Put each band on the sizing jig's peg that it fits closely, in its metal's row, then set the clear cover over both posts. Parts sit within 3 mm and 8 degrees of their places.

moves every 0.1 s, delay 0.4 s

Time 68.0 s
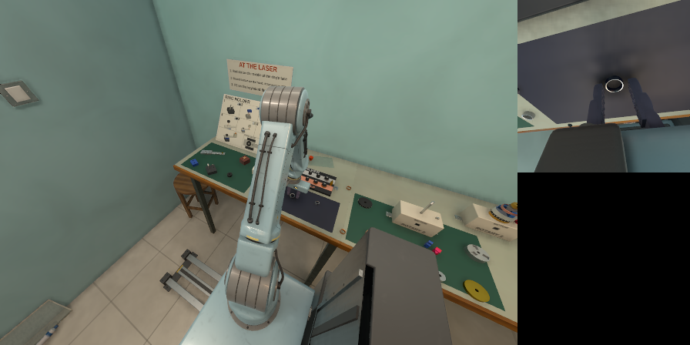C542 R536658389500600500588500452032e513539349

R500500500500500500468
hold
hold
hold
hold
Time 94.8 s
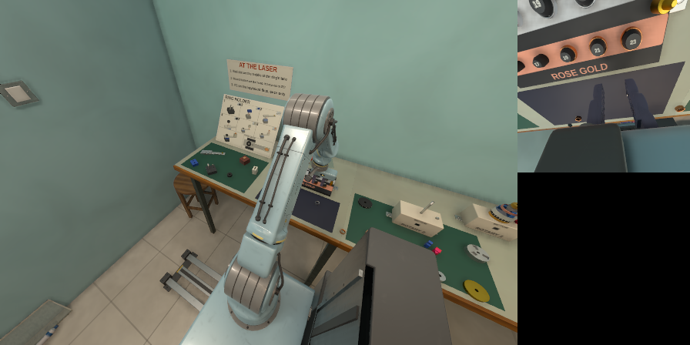C542 R566647395500600500587500451028e527543349

R514500449
R514500449
R514502449
R513505453
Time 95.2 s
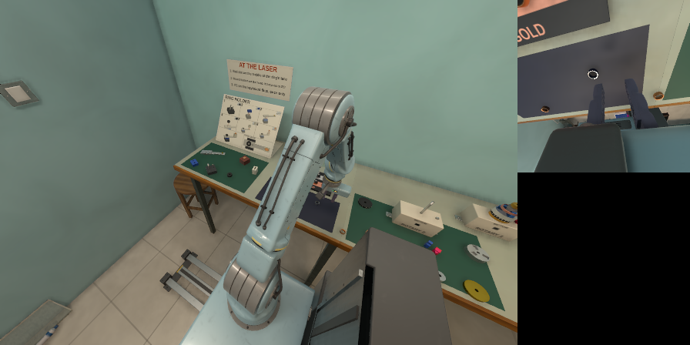C542 R572647372500600500587500451028e530536337

R509511465
R505514480
R502512492500500500500
R501506498
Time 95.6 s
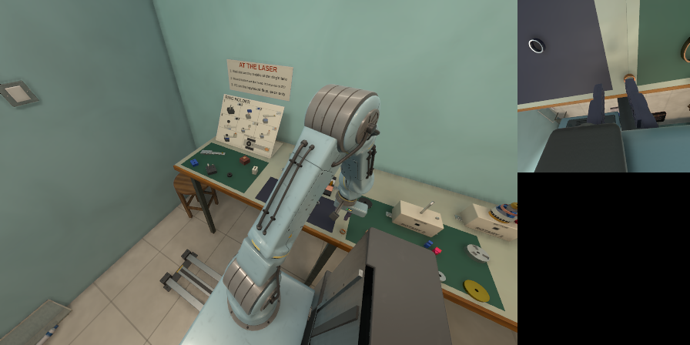C542 R578648350500600500587500451028e534532326

hold
R500501501
hold
hold
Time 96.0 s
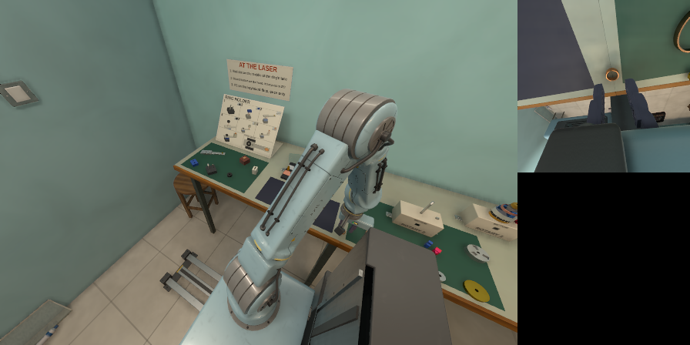C542 R580652342500600500587500451028e539533323

R500505501
R500511501
R500513500
R500510500
R500507500
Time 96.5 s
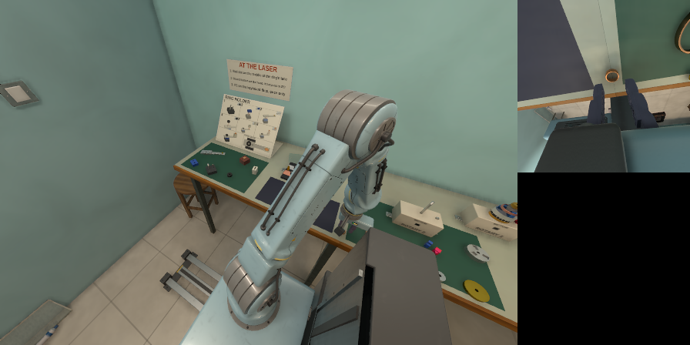C542 R580653343500600500587500451028e540534323

R500505500
hold
hold
hold
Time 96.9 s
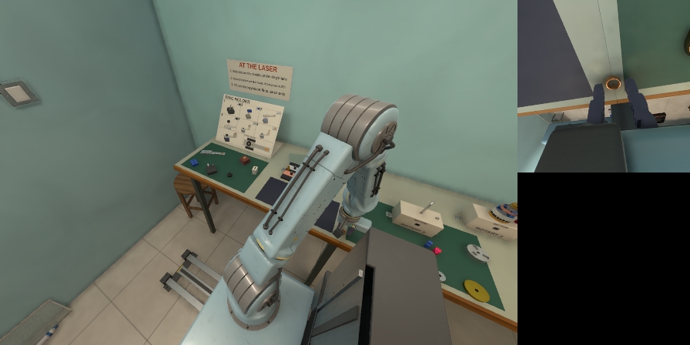C542 R580657343500600500587500451028e543536325

R500500500500500500472
hold
hold
hold
hold
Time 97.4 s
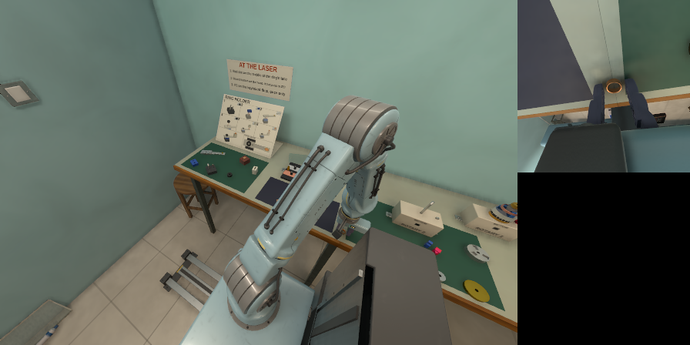C542 R580659343500600500587500451028e544537325

hold
R500496500
R500487500
R498479505
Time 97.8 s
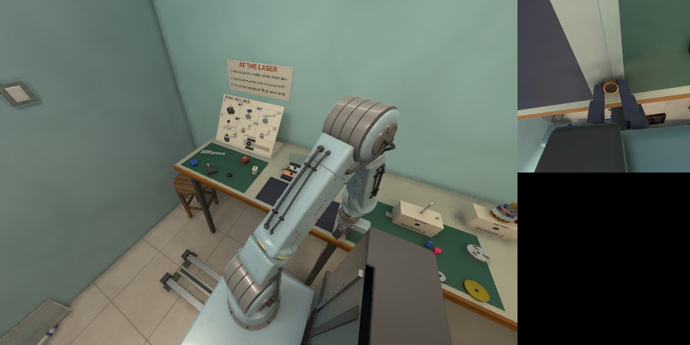C542 R580659343500600500587500451019e544537325

R495473514
R490476527
R485485539
R481493548
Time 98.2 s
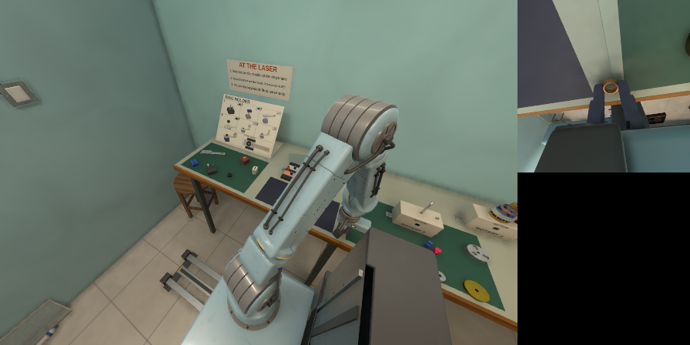C542 R580656343500600500587500451019e542536324

R479498552
R480500550
R479500552
R480500551
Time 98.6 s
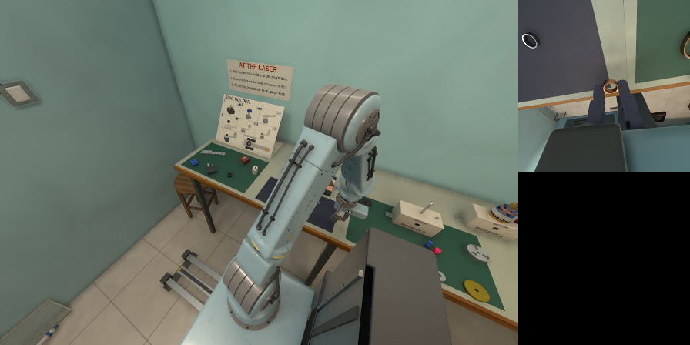C542 R576647354500600500587500451019e533532327

R479501552
R480501551e491513524
R480500552e491515524
R480501551e490517526
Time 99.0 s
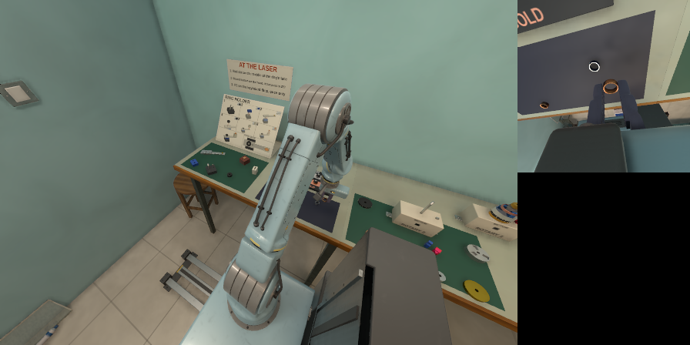C542 R567646376500600500587500451019e527535337

R479501552e489519527
R482504544
R487507533
R493508519
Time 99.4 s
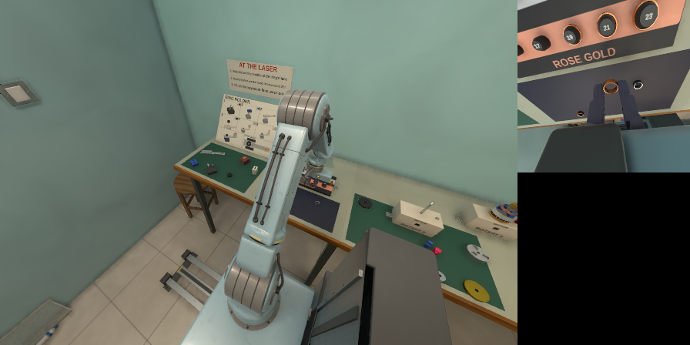C542 R558646398500600500587500451019e523541348

R498506507
R500504501
hold
R500500500
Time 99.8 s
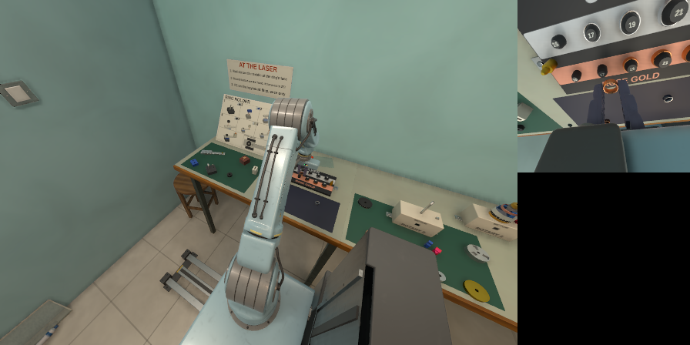C542 R550648417500600500587500451019e519549359

hold
hold
R500505500
R500510500
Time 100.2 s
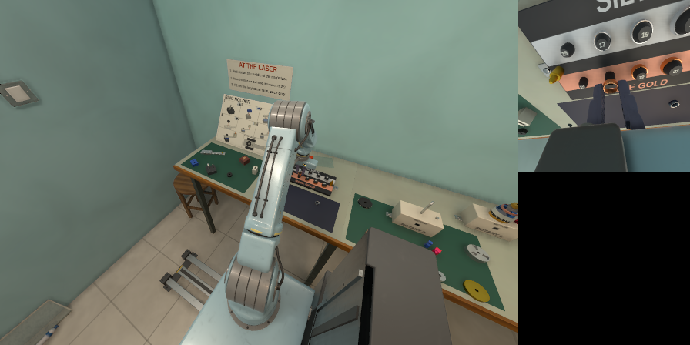C542 R550650419500600500587500451019e519551361

R500512500
R501511499
R500509500
R500505500
R500502500
hold
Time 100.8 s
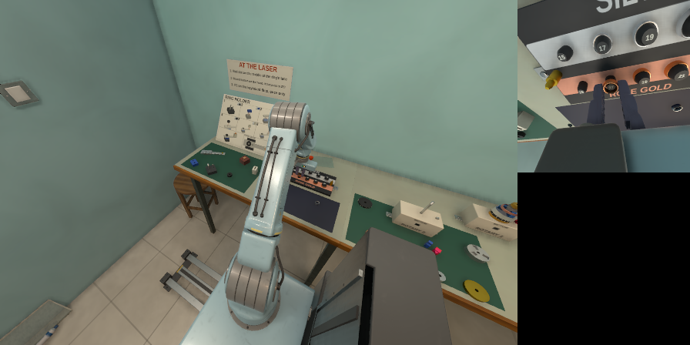C542 R550653419500600500587500451019e519552362

hold
R500501500500500500510
R499501500500500500509
R499500501
R499497501
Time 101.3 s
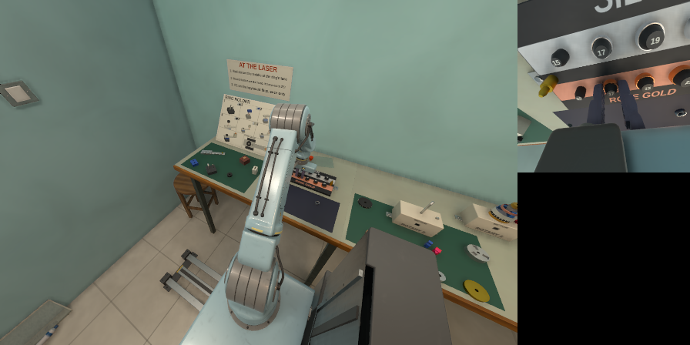C542 R550655419500600500587500451019e520553363

R499491500
R500484498
R504481488
R509483476
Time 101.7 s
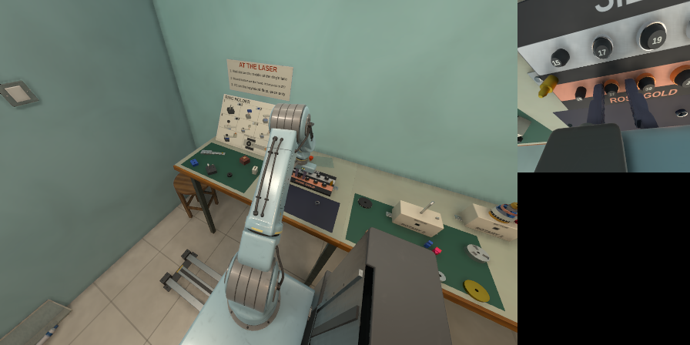C542 R549656419500600500587500451028e520554363

R514488462
R516495454
R517498450
R517500450
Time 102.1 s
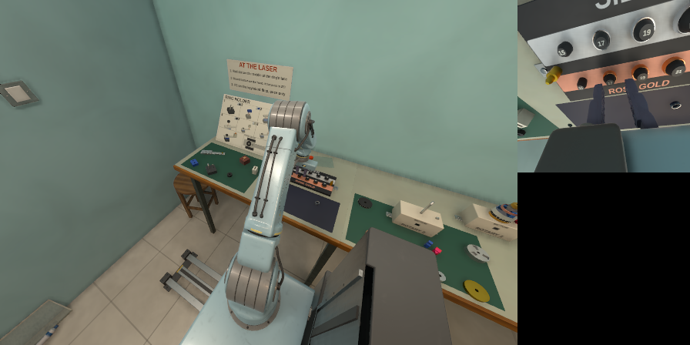C542 R550650417500600500587500451028e519550359

R517502451
R515505455
R511511468
R506514483
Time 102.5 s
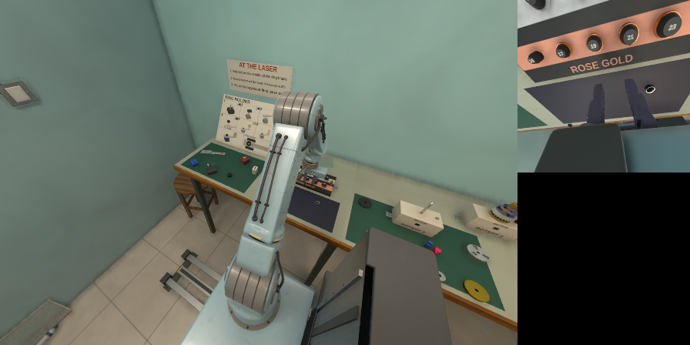C542 R556647399500600501587500451028e522541349

R502513493
R501506497
R500502500
hold
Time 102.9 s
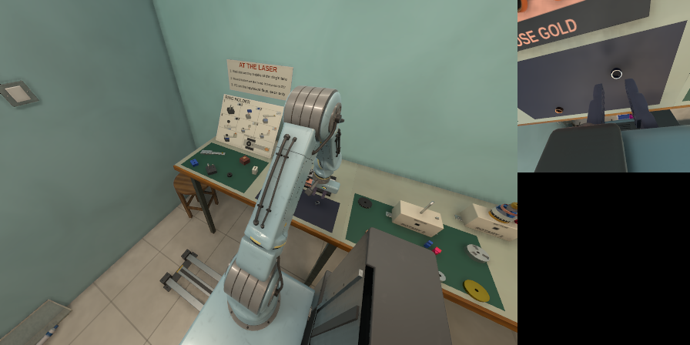C542 R563649380500600501587500451028e526537341

hold
hold
R500505500
R500511500
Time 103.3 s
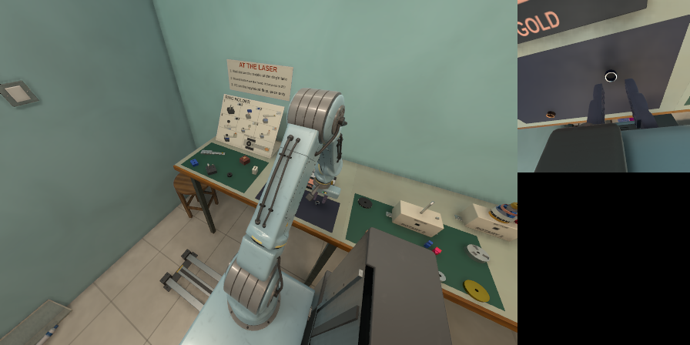C542 R564653378500600500587500451028e528538341

R500513500
R500511500
R500507501
R500504500
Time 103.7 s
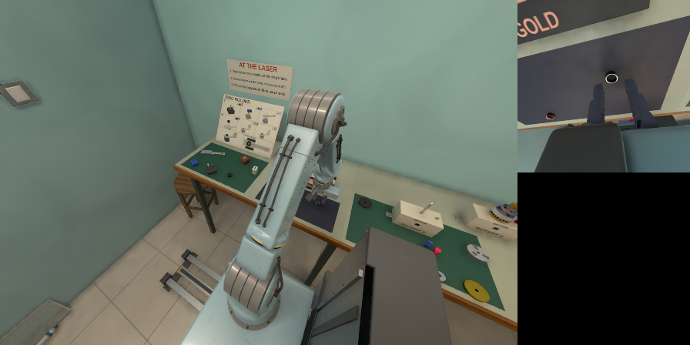C542 R564654378500600500587500451028e529539342

R500502500
hold
hold
hold
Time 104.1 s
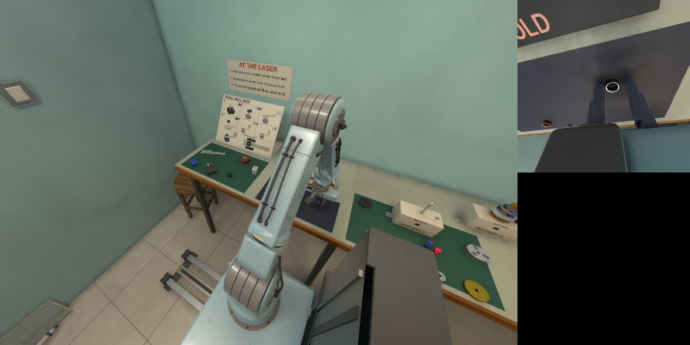C542 R564658378500600500587500451028e530541344

R500500500500500500472
hold
hold
hold
hold
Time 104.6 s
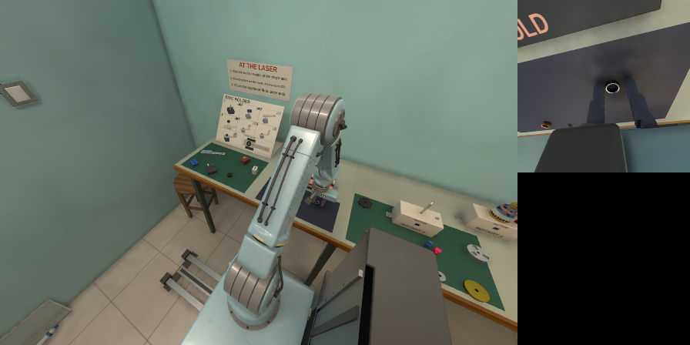C542 R564659378500600500587500451028e531541344

hold
R500495500
R500487500
R498479506
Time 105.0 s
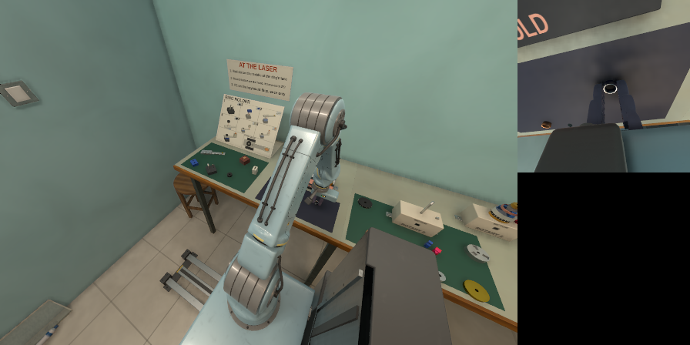C542 R564659378500600500587500451017e531541344

R496473516
R492476529
R488485542
R485494551
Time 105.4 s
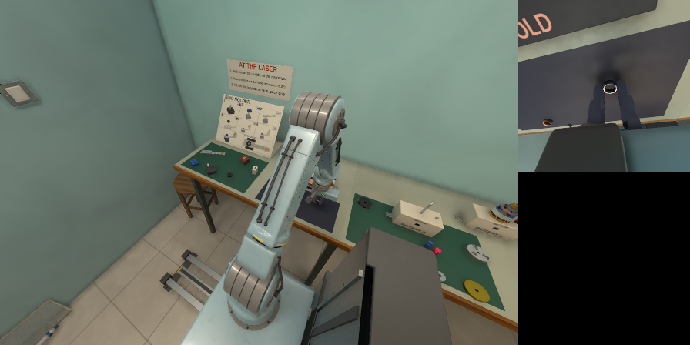C542 R564656378500600500587500451017e530540343

R484499553
R484500555
R485501555e495523527
R485501554
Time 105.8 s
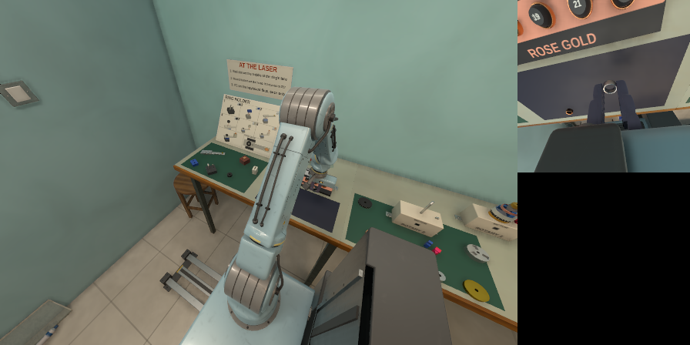C542 R560647390500600500587500451017e524539345

R485501553
R486504547
R490508535
R495508520
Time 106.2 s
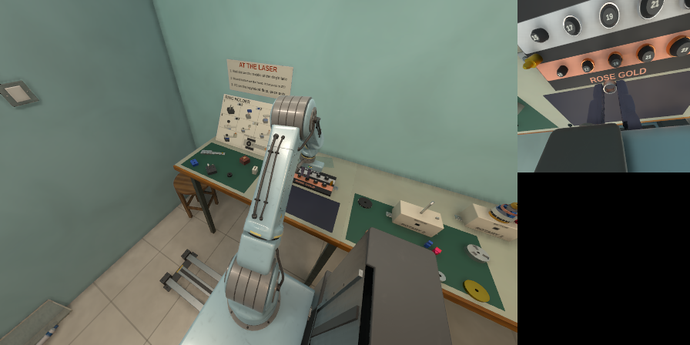C542 R553646414500600500587500451017e520547357

R498506508500500500500
R500504501
hold
R500500500
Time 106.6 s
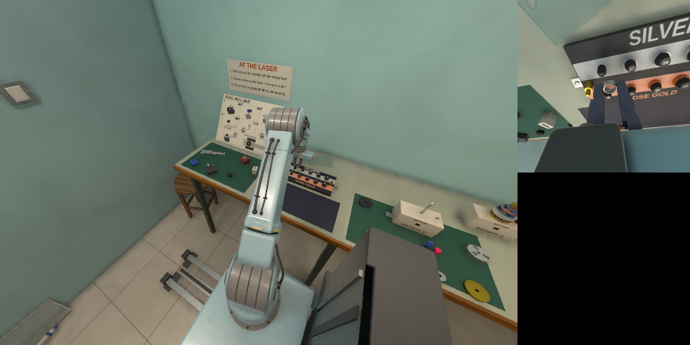C542 R547648433500600500587500451017e517559367

hold
hold
R500504500
R500509500
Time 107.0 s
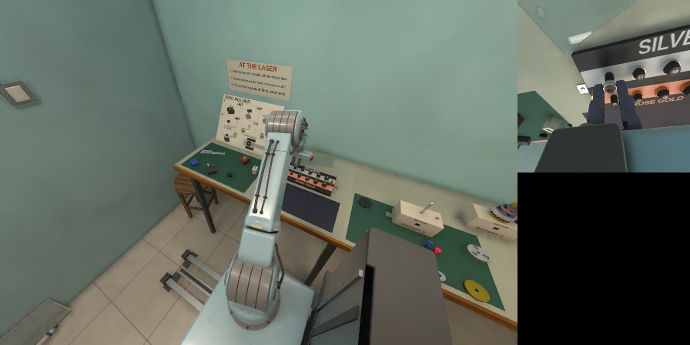C542 R547650435500600500587500451017e517561369

R500512500
R501511499
R500509500
R500506500
hold
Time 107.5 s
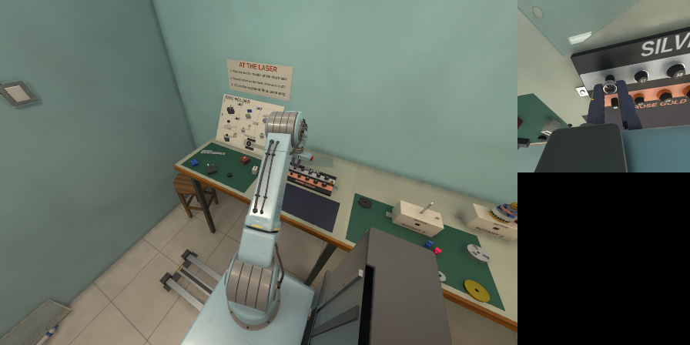C542 R547652435500600500587500451017e517562370

R500501500
hold
hold
R499500500500500500510
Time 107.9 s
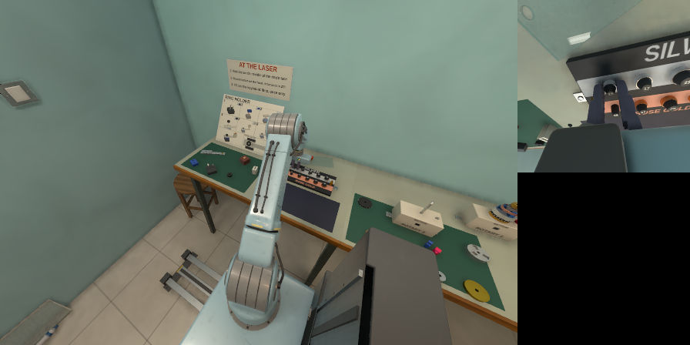C542 R547655435500600500587500451017e518564371

R499500501500500500509
R499499501
R499497500
R500491500
R500484500
R498478497
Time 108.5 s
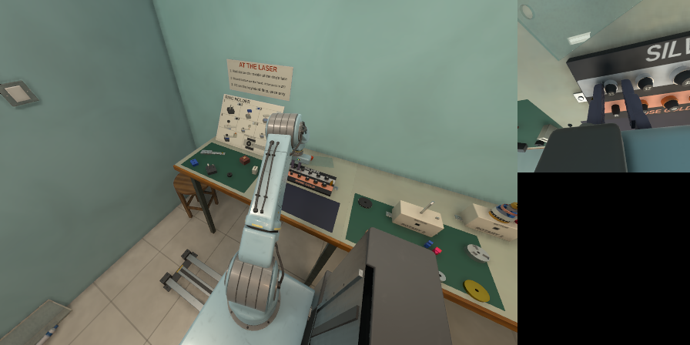C542 R546655435500600500587500452026e518564371

R495477491
R488484476
R481493463
R476497454
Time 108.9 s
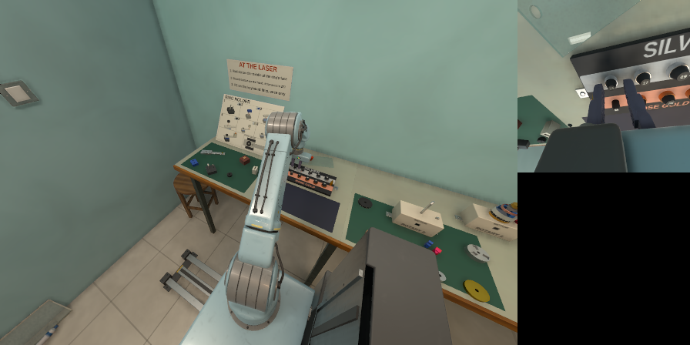C542 R546652435500600500587500451026e517562370

R475499452
R475500450
R474499449
R475500450
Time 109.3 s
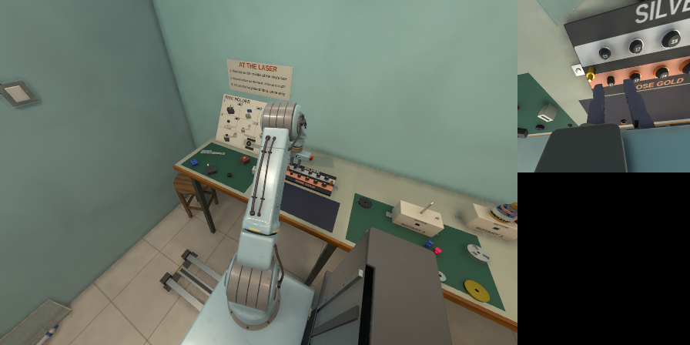C542 R541645426500600500587500451026e513551362

R475500451
R477504453
R479509457
R485515470
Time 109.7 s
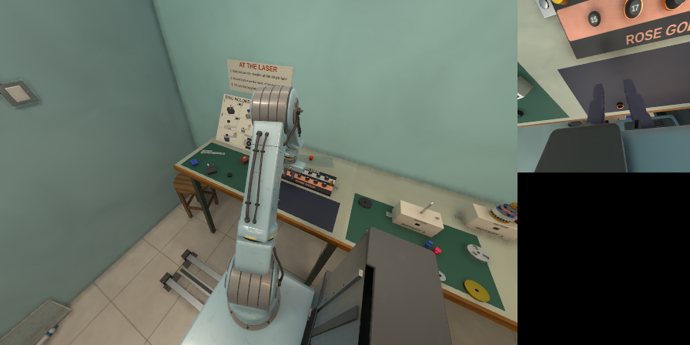C542 R531645405500600500587500451026e507538350

R491519484
R497515494
R500507498
R500502500
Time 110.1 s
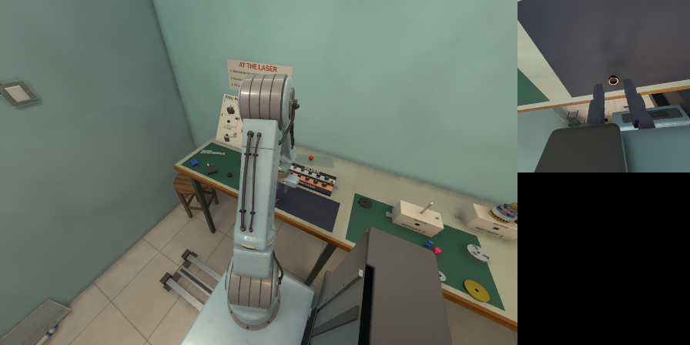C542 R521647385500600500587500451026e502531339

hold
hold
hold
R500506500
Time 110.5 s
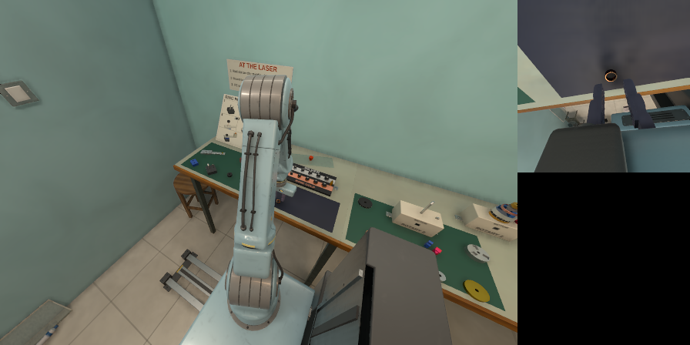C542 R519653380500600500587500451026e503532341

R500511500
R500513500
R501510500
R501507500
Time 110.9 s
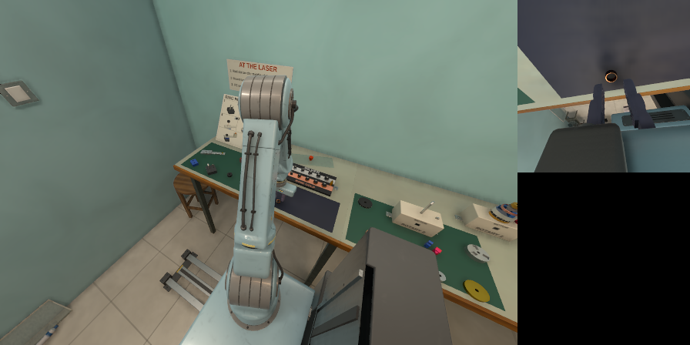C542 R519653381500600500587500451026e503532342

R500505501
hold
hold
hold
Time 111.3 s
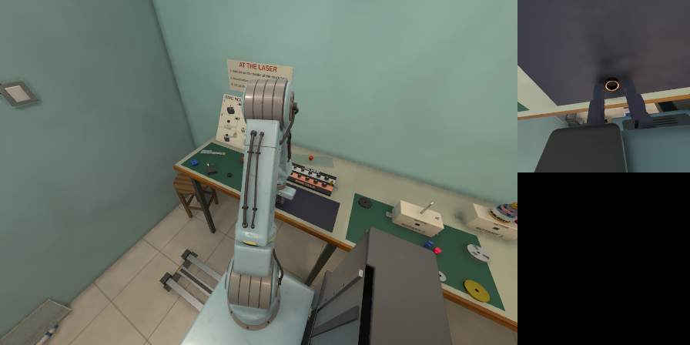C542 R519658380500600500587500451026e504534345

R500500500500499500474
hold
hold
hold
hold
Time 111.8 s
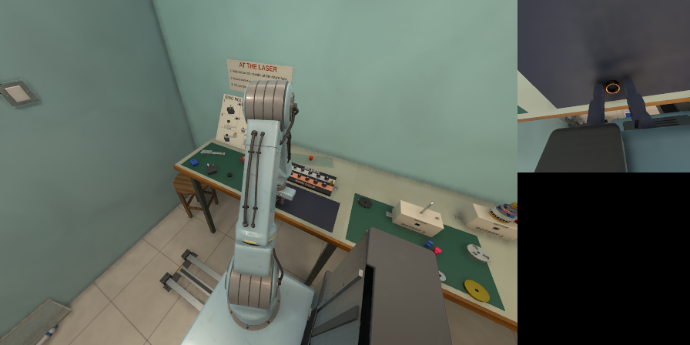C542 R519659381500600500587500451026e504535346

hold
R500499500
R500493500
R500486501
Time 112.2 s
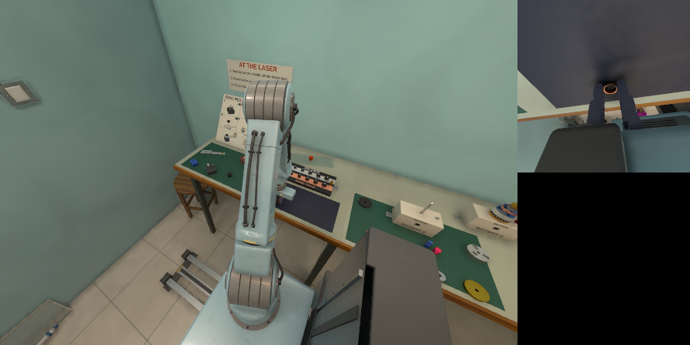C542 R519659381500600500588500452017e504535346

R503478505e498490485
R507474513e499491486
R513479525e502498498
R518487536e506507511
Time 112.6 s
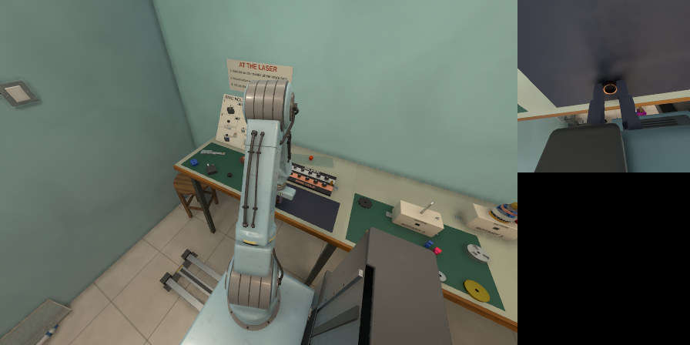C542 R519658381500600500588500452017e504535345

R521495543e509514520
R522498544e510518524
R522500545e511520525
R523501545e512523526
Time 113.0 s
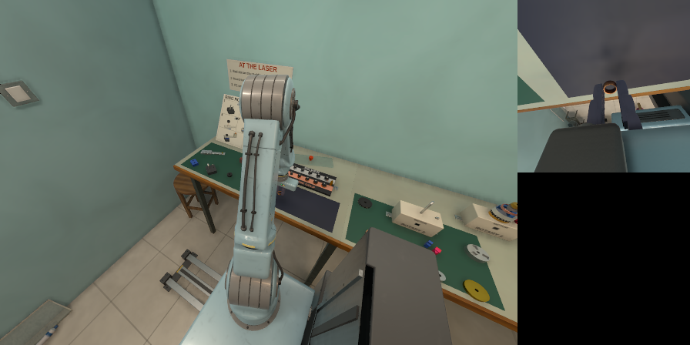C542 R522648387500600500588500452017e504532341

R522502544e512524525
R521503540e512525524
R516506531e509521519
R509508518e506515513
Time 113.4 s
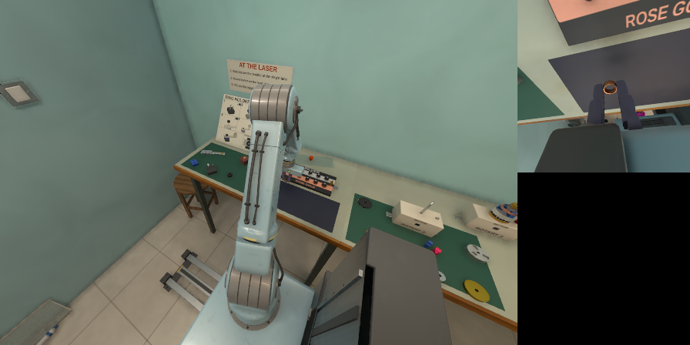C542 R531646405500600499588500452017e508539351

R504507507e503507506
R501505502e501503502
Re500501500
R500500500
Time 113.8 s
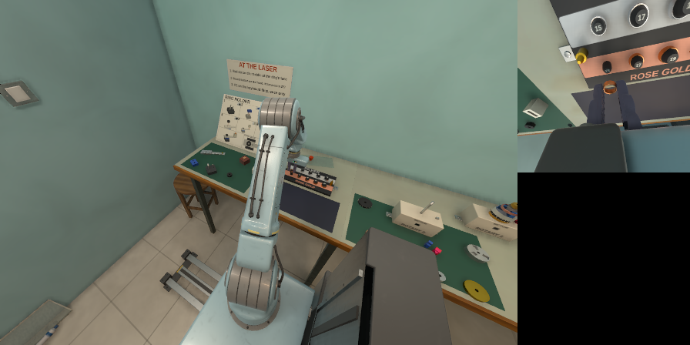C542 R539648422500600499588500452017e513550361

hold
R500500500
R500501500
R500505500
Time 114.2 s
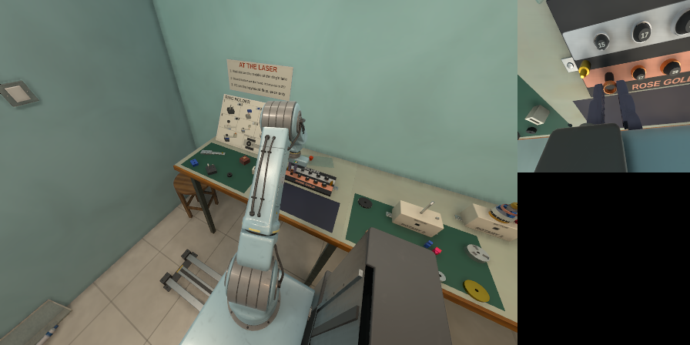C542 R540650424500600500588500452017e514552363

R500508500
R500510500
R500510500
R500509500
R500506500
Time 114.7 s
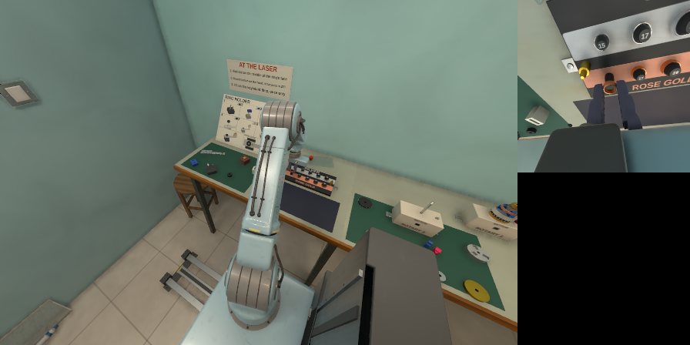C542 R540650424500600500588500452017e514552363

hold
hold
R500500500
hold
